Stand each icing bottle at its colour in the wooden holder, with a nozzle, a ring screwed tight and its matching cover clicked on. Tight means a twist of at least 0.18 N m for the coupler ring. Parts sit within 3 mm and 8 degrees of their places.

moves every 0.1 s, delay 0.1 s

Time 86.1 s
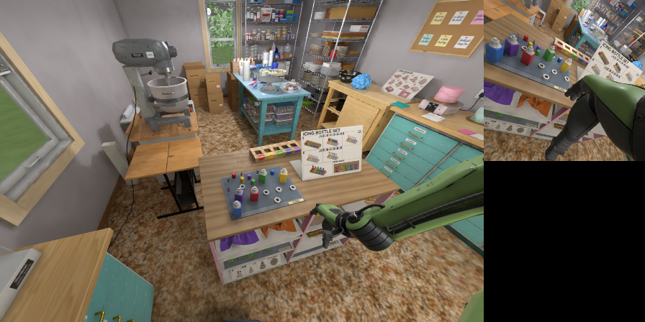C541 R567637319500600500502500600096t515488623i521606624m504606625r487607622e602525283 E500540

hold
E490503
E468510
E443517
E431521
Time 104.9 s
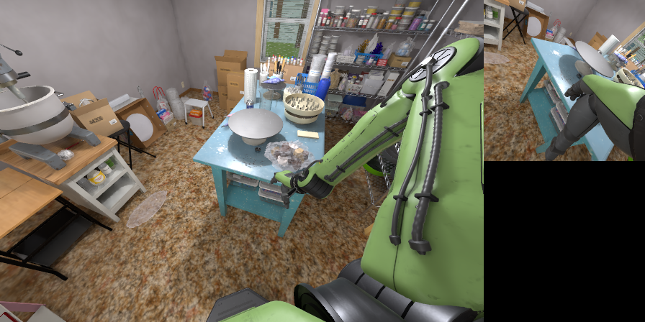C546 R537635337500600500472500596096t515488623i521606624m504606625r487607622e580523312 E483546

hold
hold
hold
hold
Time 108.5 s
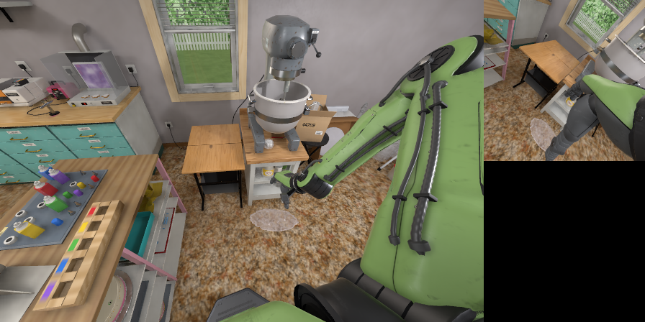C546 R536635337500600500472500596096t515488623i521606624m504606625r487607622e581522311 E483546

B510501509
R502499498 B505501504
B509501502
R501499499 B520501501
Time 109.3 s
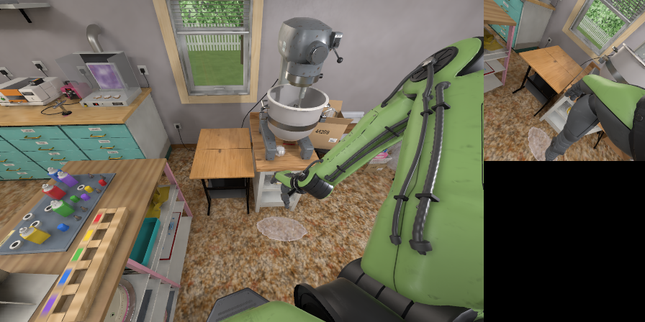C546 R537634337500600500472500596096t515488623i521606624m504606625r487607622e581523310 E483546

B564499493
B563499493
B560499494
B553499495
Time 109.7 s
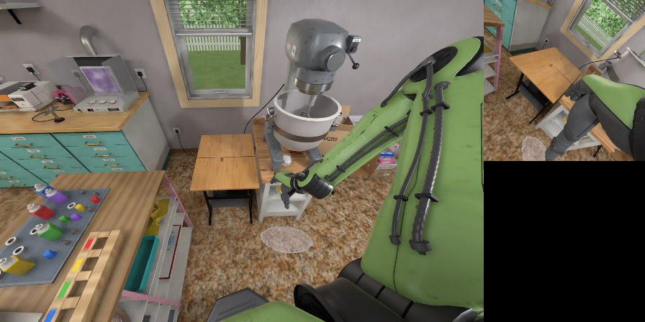C546 R537634337500600500472500596096t515488623i521606624m504606625r487607622e581522310 E483546

B544499495
B532499497
B519499498
hold
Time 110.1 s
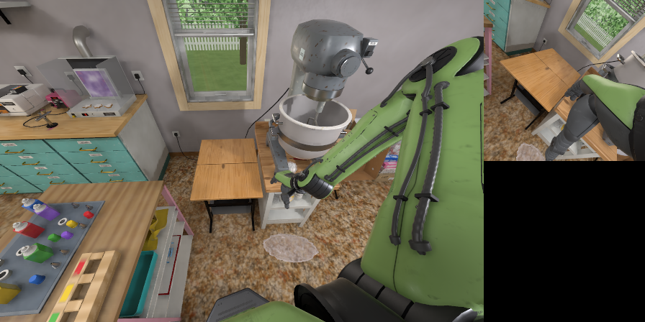C546 R537635336500600500472500596096t515488623i521606624m504606625r487607622e581522311 E483546

hold
hold
hold
hold
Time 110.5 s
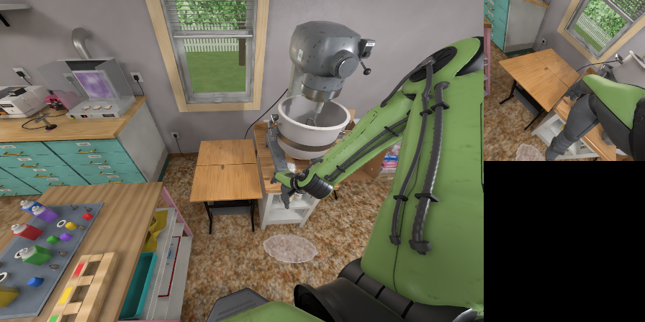C546 R536634337500600500472500596096t515488623i521606624m504606625r487607622e580523314 E483546

hold
hold
hold
hold
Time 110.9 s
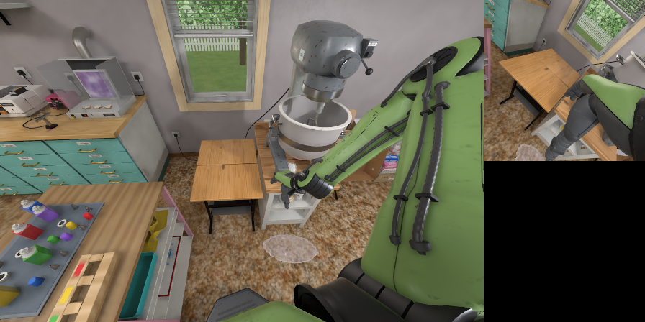C546 R537634337500600500472500596096t515488623i521606624m504606625r487607622e580522313 E483546

hold
R495495500499493501500 B500500500
R491489499498487503500
R493486497498489510500
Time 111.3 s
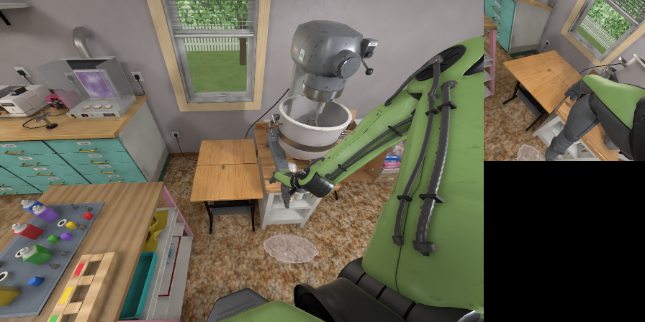C546 R535633337499600499466501594096t515488623i521606624m504606625r487607622e582522312 E483546

R496487496498495517500
R498489496501500522500
R498491496504504523500
R496494496507507523500
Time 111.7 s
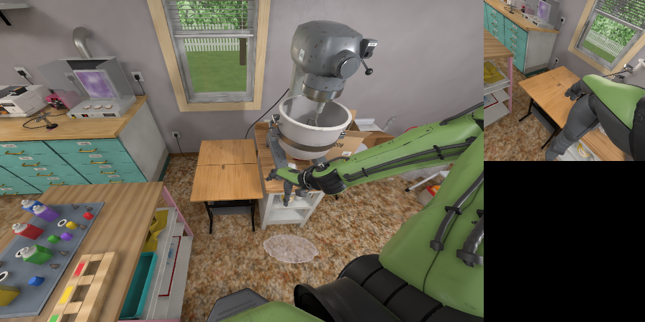C546 R532628335474597499461491592096t515488623i521606624m504606625r487607622e602531297 E483546

R493496497509508521500
R492498498510510518500
R490499498510512516500
R489500499509514514500
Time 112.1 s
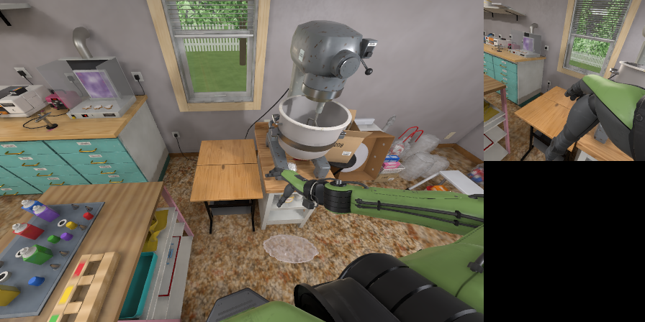C546 R529626335449585516478469593096t515488623i521606624m504606625r487607622e617563271 E483546

R488500499507516511500
R487501499505517508500
R486501500503516506500
R490500500501511504500
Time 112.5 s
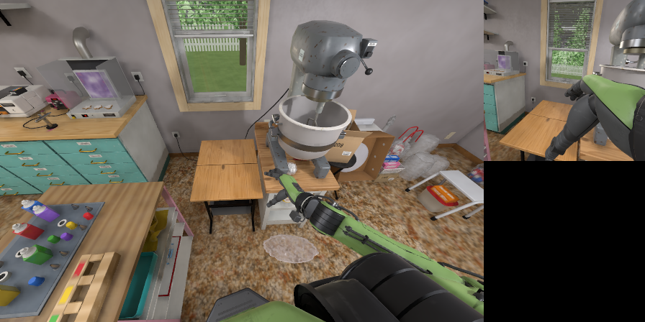C546 R524625336444574537505459591096t515488623i521606624m504606625r487607622e608599249 E483546

hold
hold
hold
hold
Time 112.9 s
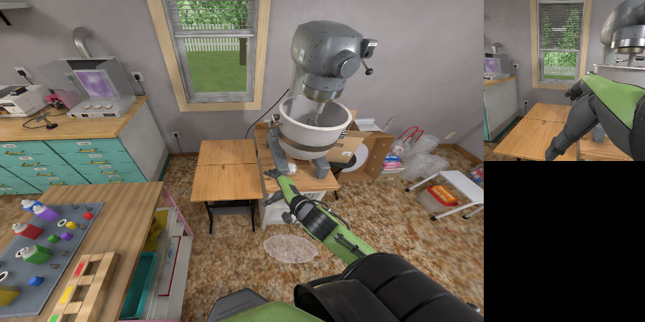C546 R522625336445573541512459590096t515488623i521606624m504606625r487607622e598612242 E483546

R499500499
hold
R499500500500499500500
hold
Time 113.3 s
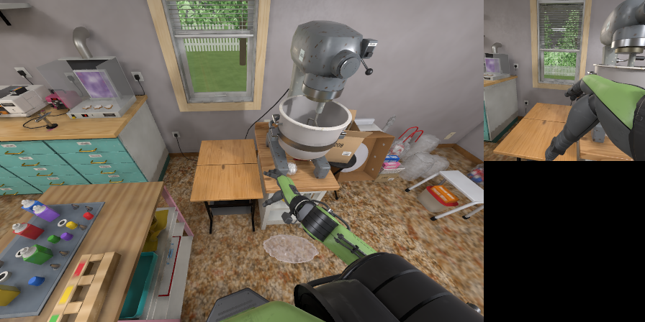C546 R522625336445573541512459590096t515488623i521606624m504606625r487607622e598612242 E483546

R499500499500501500500
hold
R498499499500501500500
hold
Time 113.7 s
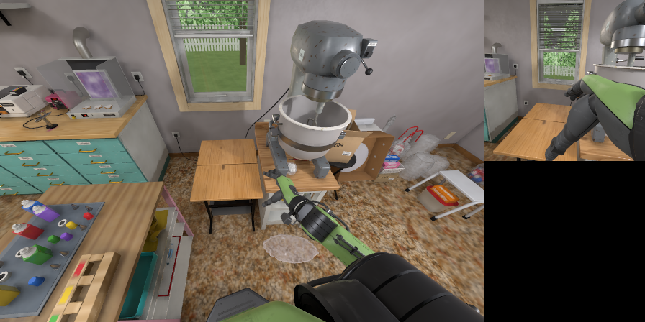C546 R522625336445573541513459590096t515488623i521606624m504606625r487607622e597613242 E483546

hold
R502501502500501499500
R506505512500505494500
R511509523500509487500
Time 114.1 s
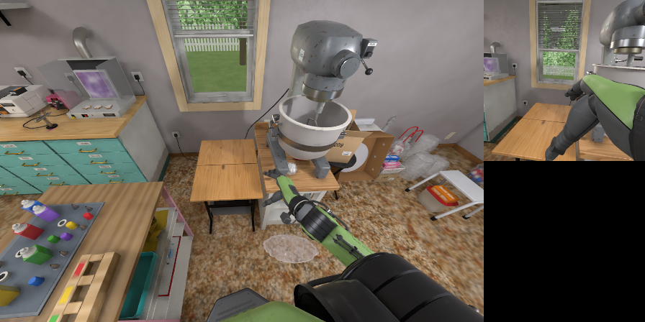C546 R522626336447574542513458590096t515488623i521606624m504606625r487607622e596613242 E483546

R511514531498511481500
R508516534493510478500
R496516529488506477500
R485512523483500479500
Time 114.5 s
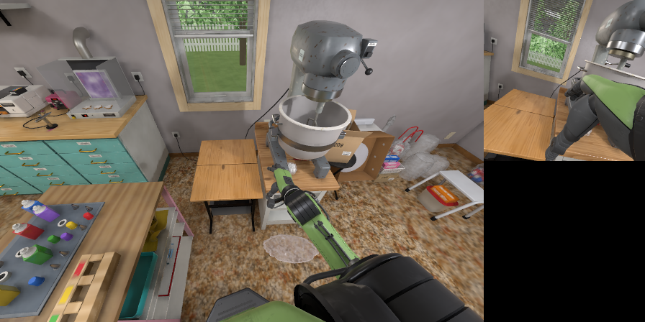C546 R527632349475587542515461591096t515488623i521606624m504606625r487607622e579626248 E483546

R472506514481493482500
R465501506481487485500
R462495500483483489500
R463491497486483492500
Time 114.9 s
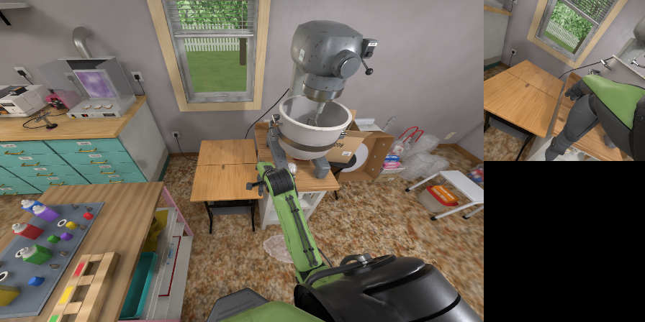C546 R516635353494599515496485599096t515488623i521606624m504606625r487607622e549635266 E483546

R469489495490485495500
R476490495493487496500
R486494497496492498500
hold
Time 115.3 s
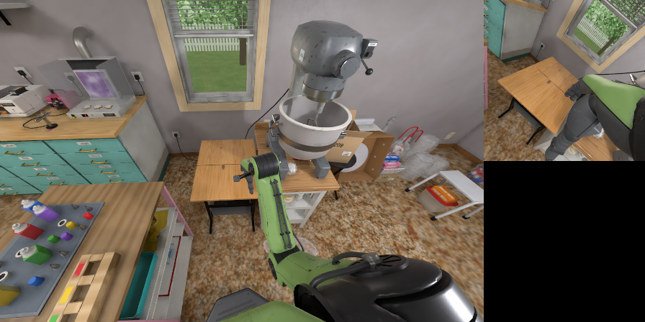C546 R504631351500600501475499597096t515488623i521606624m504606625r487607622e531632277 E483546

hold
hold
B502500500
B509500500
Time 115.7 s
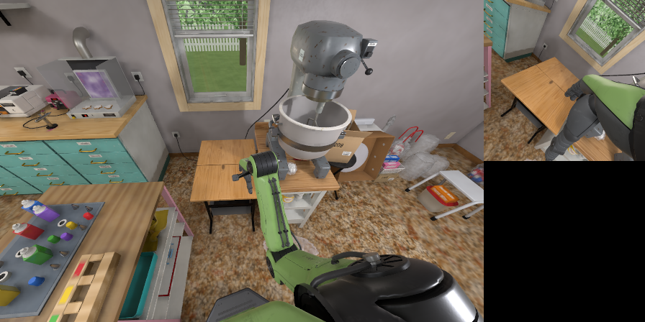C546 R504631351500600500474500597096t515488623i521606624m504606625r487607622e529631278 E483546

B518500500
B528500500
B538500500
B546500500
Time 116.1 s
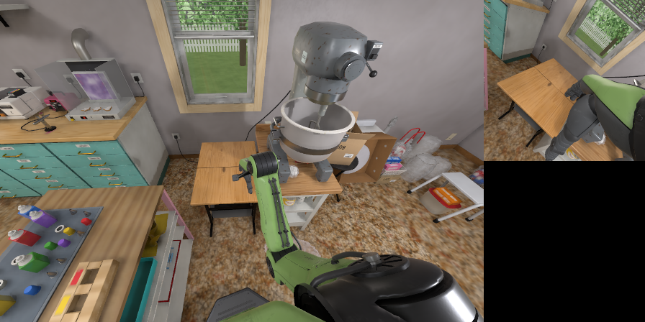C546 R504631351500600500474500597096t515488623i521606624m504606625r487607622e529631276 E483546

B553500501
B559500500
B564500500
B568500500
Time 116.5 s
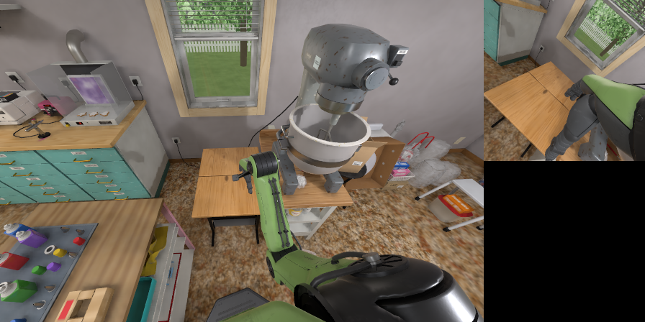C546 R504631351500600500474500597096t515488623i521606624m504606625r487607622e530631275 E483546

B570500500
B571500500
B570500500
B567500500
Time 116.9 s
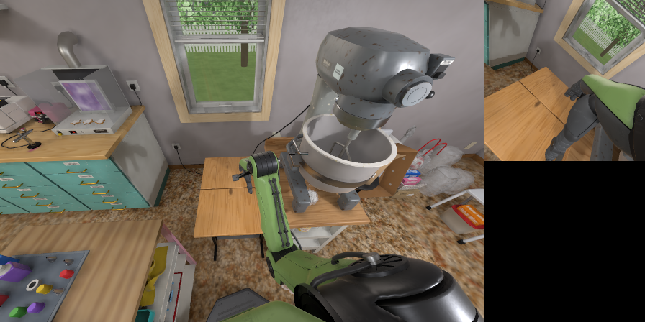C546 R504631351500600500474500597096t515488623i521606624m504606625r487607622e530631274 E483546

B564500500
B559500500
B553500500
B545500499
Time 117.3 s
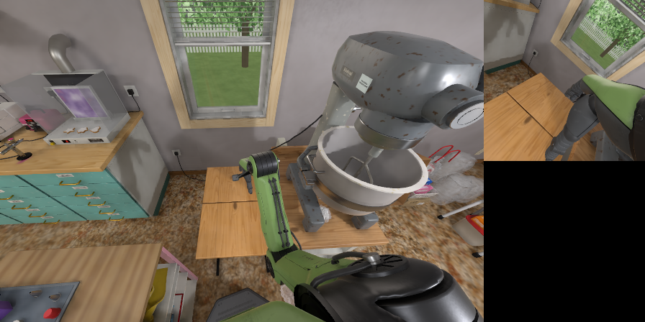C546 R504631351500600500474500597096t515488623i521606624m504606625r487607622e530631274 E483546

B537500499
B528500500
B519500500
B509500500
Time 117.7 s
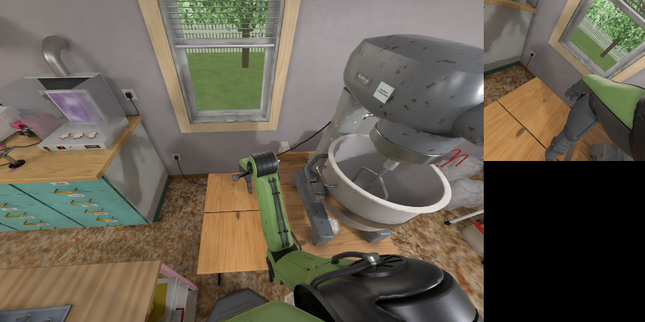C546 R504631351500600500474500597096t515488623i521606624m504606625r487607622e530631276 E483546

B502500503
B499500509
R500499498 B499500517
B500500526
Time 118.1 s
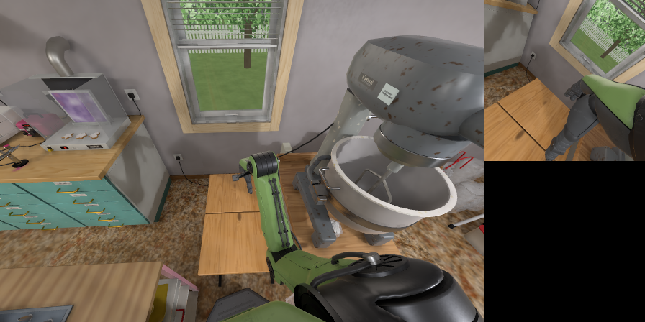C546 R504631351500600500474500597096t515488623i521606624m504606625r487607622e529631278 E483546

B500500534
R499500501 B500500541
R499500500 B500500547
B500500553
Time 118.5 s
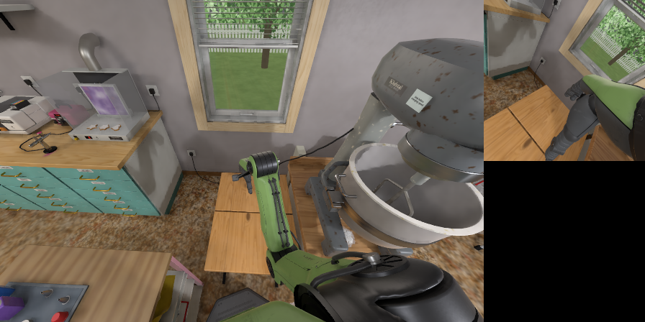C546 R504631351500600500474500597096t515488623i521606624m504606625r487607622e530631277 E483546

R499500500 B500500560
B500500566
B500500571
B500500574
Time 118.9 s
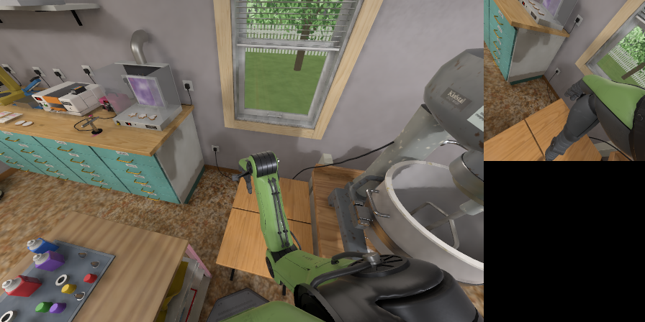C546 R503631351500600500474500597096t515488623i521606624m504606625r487607622e530631277 E483546

B500500578
R499500500500500500500 B500500581
R499500500 B500500584
B500500585
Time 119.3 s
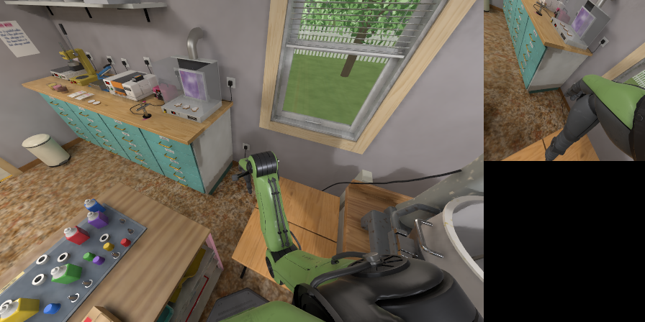C546 R503631351500600500474500597096t515488623i521606624m504606625r487607622e531631277 E483546

B500500586
B500500585
B500500585
B500500583
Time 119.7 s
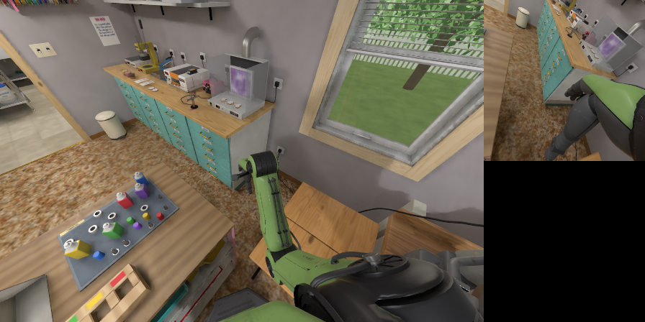C546 R503631351500600500474500597096t515488623i521606624m504606625r487607622e531631277 E483546

B500500581
B500500578
B500500574
B500500569
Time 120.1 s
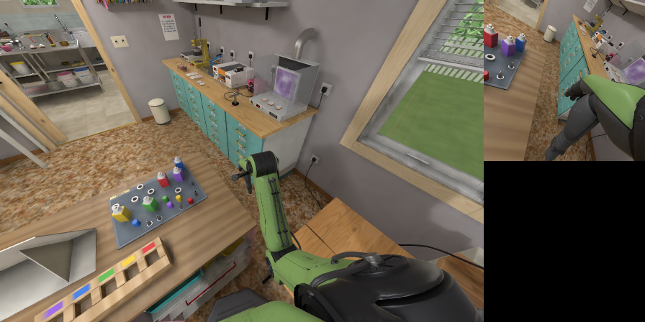C546 R503631351500600500474500597096t515488623i521606624m504606625r487607622e530631277 E483546

B500500564
B500500558
B500500552
B500500545
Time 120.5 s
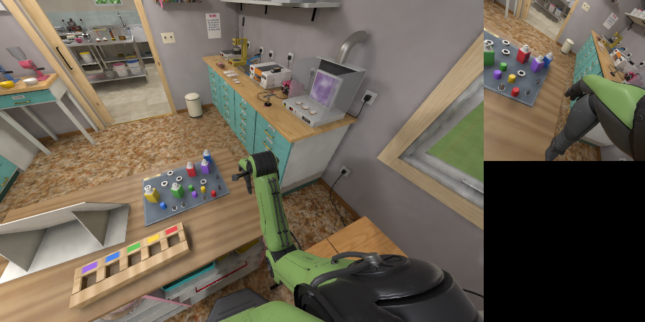C546 R503631351500600500474500597096t515488623i521606624m504606625r487607622e530631277 E483546

R501500499 B500500539
B500500531
B500500523
B500500515
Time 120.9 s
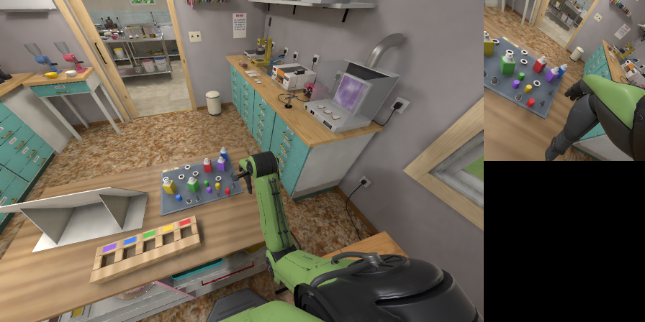C546 R504631351500600500474500597096t515488623i521606624m504606625r487607622e530631277 E483546

R501499500 B500500508
hold
hold
hold
R500503500e500503500
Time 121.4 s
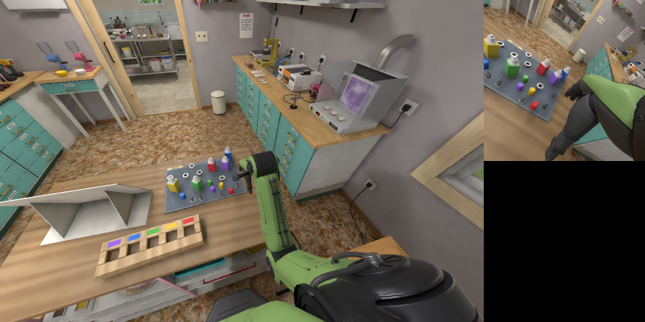C546 R504631351500600500474500597096t515488623i521606624m504606625r487607622e529631278 E483546

R500511500e500511500
R500519500e500519500
R500524500e500523499
R500526500e501523498
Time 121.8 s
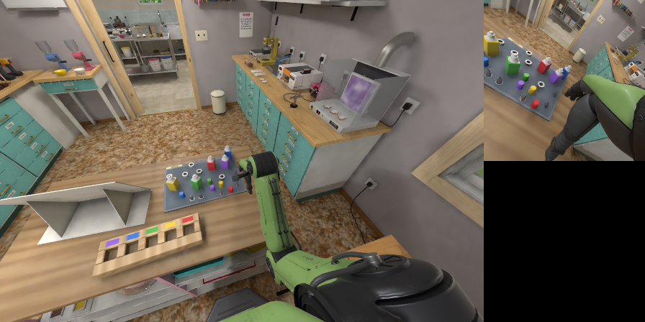C546 R504631351500600500474500597096t515488623i521606624m504606625r487607622e529631277 E483546

R500524500e500522499
R500517500e499520503
R500508500e499512503
hold
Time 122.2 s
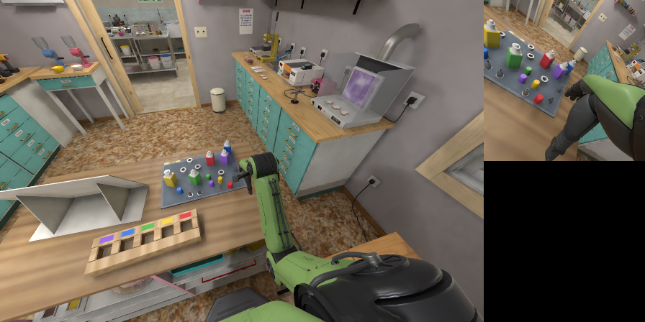C546 R504631351500600500474500597096t515488623i521606624m504606625r487607622e529632277 E483546

R499499500
hold
hold
hold
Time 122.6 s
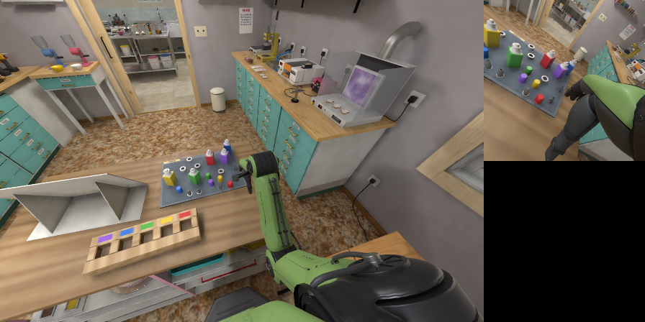C546 R504631351500600500474500597096t515488623i521606624m504606625r487607622e529631278 E483546

Rr500499500
Ri501500500m501500500r500482501
Ri502500500r501452490
Rm502500500r502437461
Ri502500500r502455449
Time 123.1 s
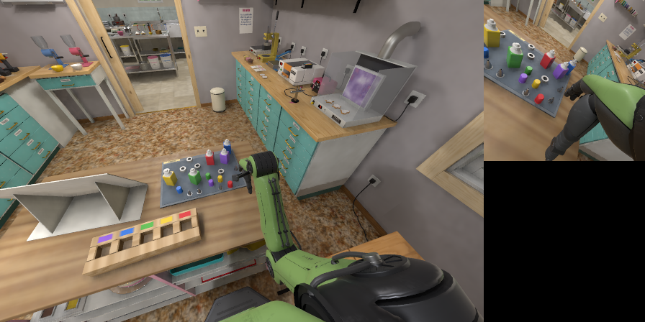C546 R504631351500600500474500597096t515488623i522605624m505606625r488585622e529631278 E483546

hold
Rr501498480
Rr500500492
R500500501t500503501i500494501m500497500r500500495
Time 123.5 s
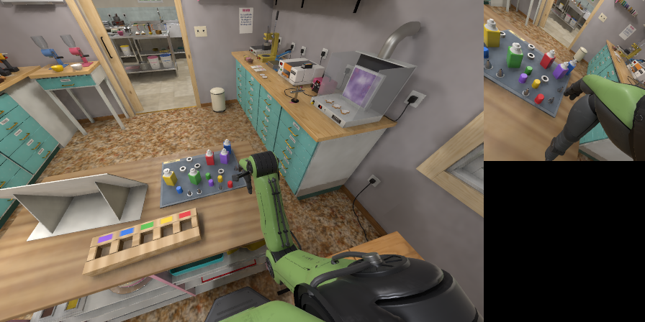C546 R504631351500600500474500597096t515488623i524605624m506606625r490540571e529631277 E483546

R498499513t500511501i500485501m500488500
R495497527500501500500t500511501i500486501m500488500
R492497539t500512500i500489500m500488500
R490497546500502500500t500511500i500489500m500488500
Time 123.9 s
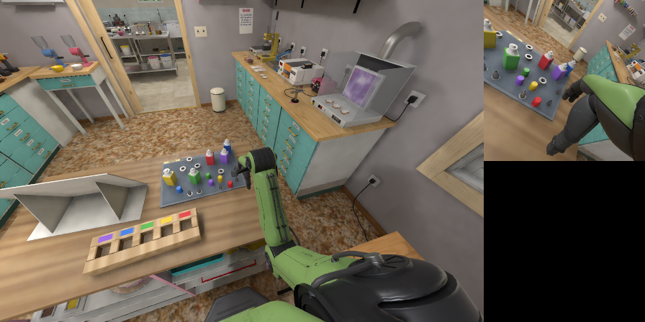C546 R503630357500600500475500597083t515497625i524592626m506597625r490540566e528629282 E483546

R490498549t500513500i500489500m500488500
R490499549500501500500t500514500i500489500m500488500
R490502549500501500500t500512500i500490500m500488500
R490504550501501500500t500510500i500495500m500490500
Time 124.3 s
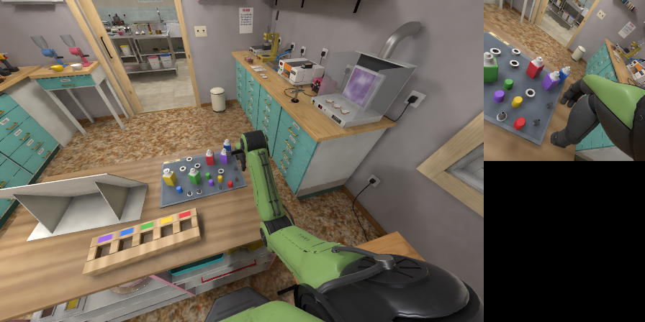C546 R499629376500600499477501597055t515511624i524579626m506582625r490540566e525621296 E483546

R490507550t500502500i500496500m500495500
R491509548t500502500m500497500
R491510544501501500500i500497500
R492510540t500508499i499495499m500495499r500500498
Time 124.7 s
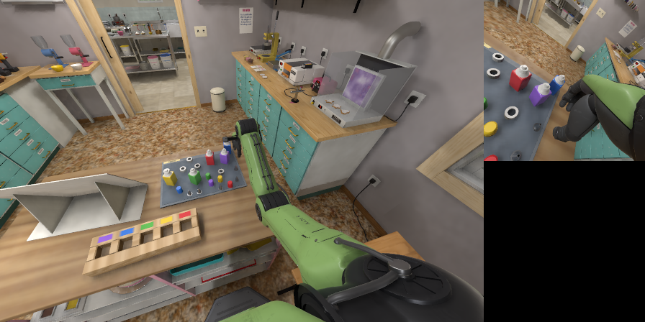C546 R495632397501600499477501597040t515519624i524573626m506573625r490540566e522608309 E483546

R493508533t500502500i500499500m500499500r501500500
R495506525i500501500m500501500
R498504514r500500501
R500502505
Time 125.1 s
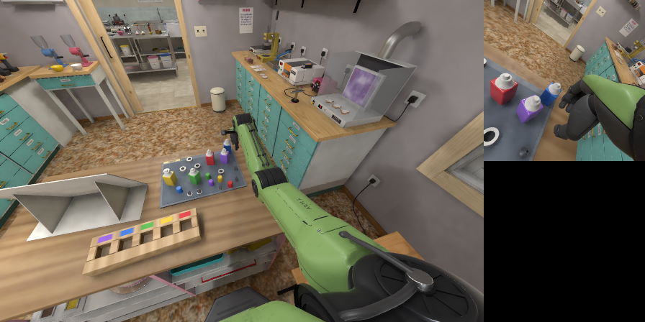C546 R492636412500600499478501598034t515522624i524571625m506571625r490540566e519593319 E483546

R500500501501500500500
hold
R501500500 B500500501
B500500510
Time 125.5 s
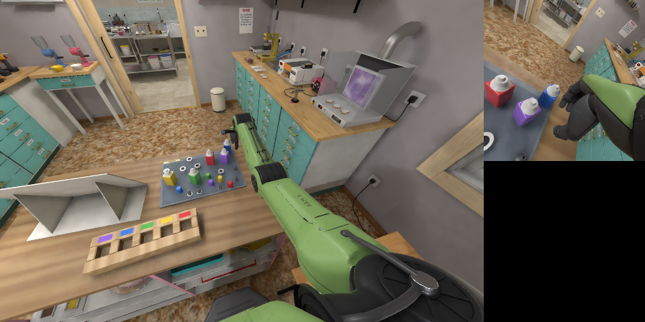C546 R492636413500600500478500598036t515521624i524572626m506573625r490540566e519591320 E483546

B500500523
R498500499 B500500532
B500500529
hold
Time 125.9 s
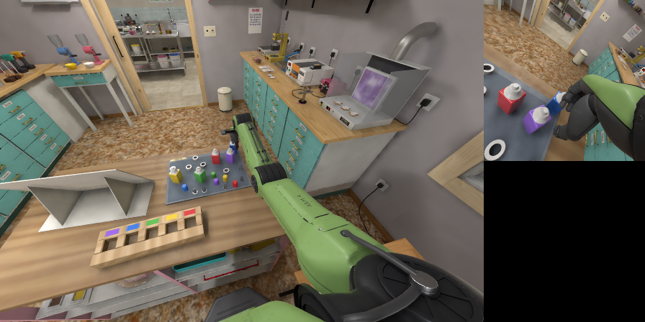C546 R492636413500600500478500598036t515521624i524572626m506573625r490540566e519592320 E483546

R502500500
hold
hold
hold
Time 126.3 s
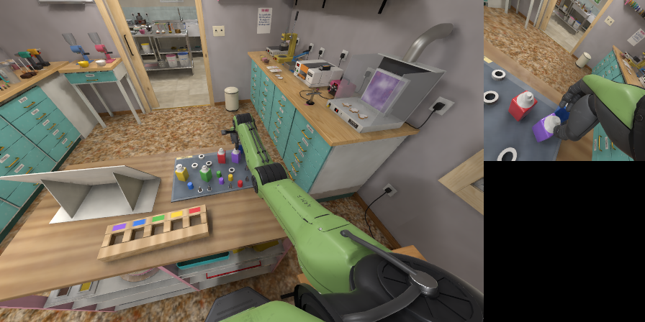C546 R492636413500600500478500598036t515521624i524572626m506573625r490540566e519592320 E483546

hold
hold
hold
R499509501
